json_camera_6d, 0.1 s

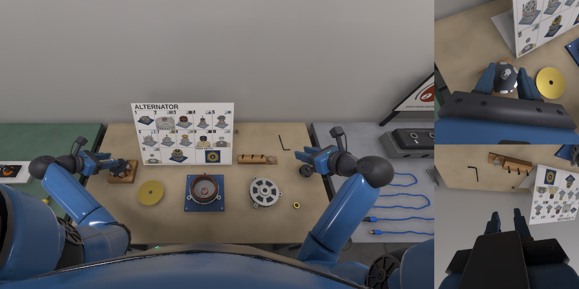R 294 29 671, -33 -16 93, -88 39 -25, 30. L -437 63 808, 43 -4 90, 78 53 -34, 44. Base. Camera 848, 0 -54 -84
{"right": {"position": [0.294, 0.029, 0.671], "rotation": [0.329, 0.906, 0.267, -0.885, 0.395, -0.247], "gripper": 0.030}, "left": {"position": [-0.437, 0.063, 0.808], "rotation": [0.466, -0.847, -0.254, 0.776, 0.530, -0.344], "gripper": 0.044}, "base": [0.000, 0.000, 0.000]}

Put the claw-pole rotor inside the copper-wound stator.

{"right": {"position": [0.295, 0.029, 0.671], "rotation": [0.329, 0.906, 0.267, -0.885, 0.395, -0.247], "gripper": 0.030}, "left": {"position": [-0.436, 0.078, 0.830], "rotation": [0.467, -0.847, -0.253, 0.776, 0.530, -0.342], "gripper": 0.044}, "base": [0.000, 0.000, 0.000]}
